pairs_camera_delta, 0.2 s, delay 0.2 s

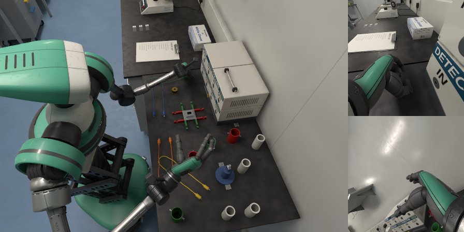R 67 75 773, 17 -89 43, 90 -4 -43, 96, tips 15 -12 123, 21 106 124, 4 106 125, -13 107 122, -28 104 102. L 110 -268 1407, 51 35 78, 32 77 -55, 13, tips 17 -27 106, 17 -67 107, 7 -43 74, -10 -41 66, -21 -39 60. Base. Camera 1016, -1 -58 -82

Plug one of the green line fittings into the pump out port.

R: position x=+0 y=+0 z=+0 thumb thumb_x=+0 thumb_y=+0 thumb_z=+0 | L: position x=+4 y=+9 z=+18 rotation rx=+0.0 ry=-0.1 rz=-0.9 grip=-1 thumb thumb_x=+0 thumb_y=+0 thumb_z=+0 index index_x=+0 index_y=+0 index_z=+0 middle middle_x=+0 middle_y=+0 middle_z=-1 ring ring_x=+0 ring_y=+0 ring_z=+0 little little_x=+0 little_y=+0 little_z=+0 | base forward=+0 left=+0 turn_left=+0.0
